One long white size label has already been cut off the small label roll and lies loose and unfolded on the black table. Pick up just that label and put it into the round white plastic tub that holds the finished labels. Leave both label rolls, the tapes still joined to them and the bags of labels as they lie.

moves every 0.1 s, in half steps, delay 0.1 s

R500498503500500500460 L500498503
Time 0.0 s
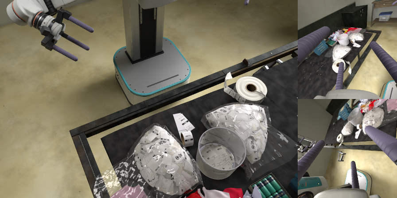C555 R447684438587535464461504408116e377716541 L594669497462520410408502539116e661681640

R507500499502504499460
R519504494503512497460
R533510489506522498500
R545516485509530495460
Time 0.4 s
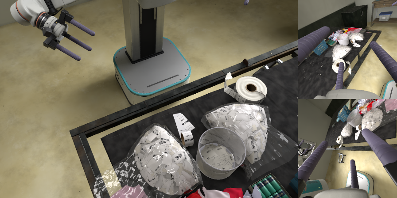C555 R450685436585535460455506411086e377717541 L594669497462520410408502539116e661681640

R551518482510532494483
R551518482510534494500
R549518483510534494500
R548516485510532494500e499494493
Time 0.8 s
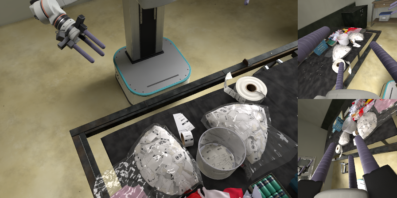C555 R461689432574535443435515426058e377719543 L594669497462520410408502539116e661681640

R546514486510530494500e500490484
R543514486508530493500
R543514486509530495500
R542514487510528494500
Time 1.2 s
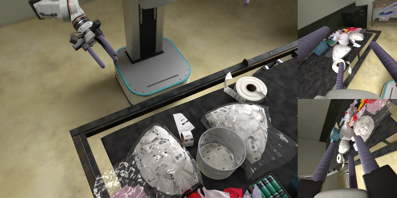C555 R471693428561536429421523444058e377716541 L594669497462520410408502539116e661681640

R540514488510528494500
R540516488509530495500
R543516486509532495500
R543516486510532494500
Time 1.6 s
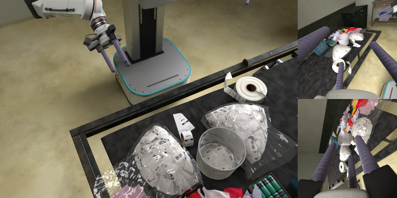C555 R480697424546540420412531465058e377707532 L594669497462520410408502539116e661681640

R545516487510532494500
R543516489508532493500
R540514488508530493500
R539514490509528495500
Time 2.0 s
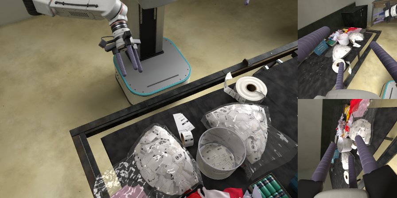C555 R490701421528544414408537489058e382689515 L594669497462520410408502539116e661681640

R539518490510530494500e566428424
R543518491510530494500e577442421
R547522490512532495500e587442421
R546522489512532495500e595440430
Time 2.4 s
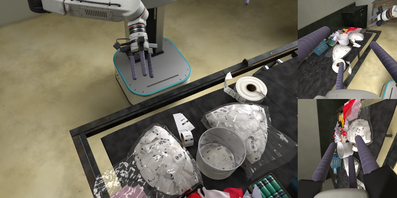C555 R500706418510550414410541513058e395673499 L594669497462520410408502539116e661681640

R543520489510532494500
R543520491510532494500
R546524492510532494500
R546526492510532494500
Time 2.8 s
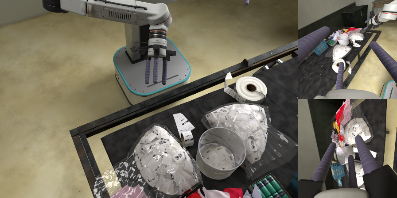C555 R510711415492556418418543538058e417662485 L594669497462520410408502539116e661681640

R546526492510534494500
R545526490512534492500
R543530491512532492500
R543532491510532494500
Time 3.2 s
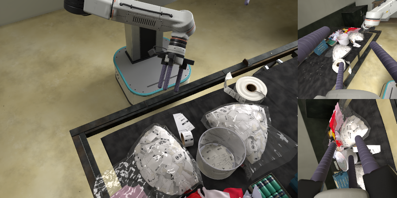C555 R521718412474564428434543562058e439657476 L594669497462520410408502539116e661681640

R544532493510534494500
R543534494510534494500
R540538494510532494500
R536540492512532492500
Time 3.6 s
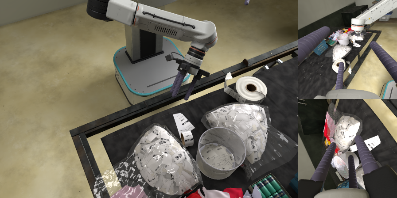C555 R531726410460571442455540580058e460660472 L594669497462520410408502539116e661681640

R533542492512532492500
R532546494510532494500
R527550495509532492500
R520552496509532492500
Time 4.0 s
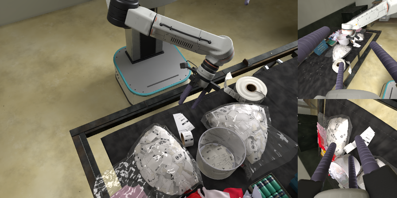C555 R539736408451578461479534592058e478668471 L594669497462520410408502539116e661681640

R514556495508528493500
R509560495506518495500
R502558493503508497500
R495546494
